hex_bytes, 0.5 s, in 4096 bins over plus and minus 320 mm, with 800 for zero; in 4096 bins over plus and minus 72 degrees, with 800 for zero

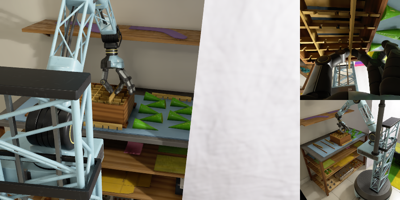R -156 620 1401, 8 96 -25, 98 -12 -15, 0, tips 0 -12 175, 30 94 176, 0 11 177, -30 94 176. Base. Camera 781, 2 43 90, 100 -4 0

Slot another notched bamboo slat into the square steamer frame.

81D7FB84780283D7FBFFF800800800800800800800800800800800800800800800
